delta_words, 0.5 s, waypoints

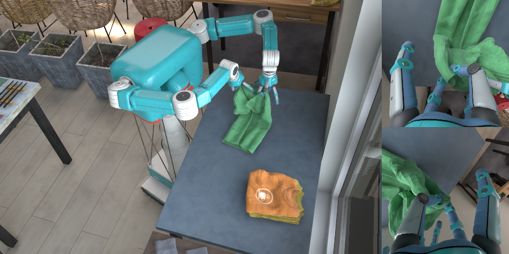R 99 1188 1329, 24 86 45, 54 -50 67, 0, tips 0 -12 121, 76 0 122, 0 1 125, -75 0 122. L 223 1190 1254, -3 100 6, -87 1 -50, 1, tips 0 20 121, 76 0 122, 0 6 120, -83 0 119. Base. Camera 1369, -9 74 67, 99 12 0

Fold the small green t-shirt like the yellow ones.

R right 0 tipaway 0t500528478i500500500m500459453r500500500 L right 1 tipaway 0 close 1t500474483i500500500m500533461r498500498 B497500495
